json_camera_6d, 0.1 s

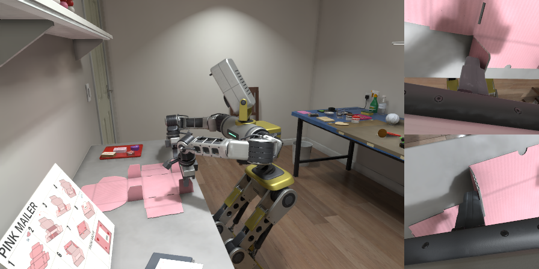R -134 138 1386, 10 99 -1, 23 -3 -97, 0. L -69 209 1149, -5 82 57, -25 -56 79, 0. Base. Camera 1390, -2 -96 -29
{"right": {"position": [-0.134, 0.138, 1.386], "rotation": [0.967, -0.099, 0.235, 0.233, -0.031, -0.972], "gripper": 0.000}, "left": {"position": [-0.069, 0.209, 1.149], "rotation": [-0.967, 0.099, -0.235, -0.250, -0.560, 0.790], "gripper": 0.000}, "base": [0.000, 0.000, 0.000]}

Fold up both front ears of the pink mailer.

{"right": {"position": [-0.127, 0.154, 1.363], "rotation": [0.967, -0.100, 0.235, 0.239, 0.037, -0.970], "gripper": 0.000}, "left": {"position": [-0.076, 0.211, 1.177], "rotation": [-0.967, 0.098, -0.236, -0.252, -0.503, 0.827], "gripper": 0.000}, "base": [0.000, 0.000, 0.000]}
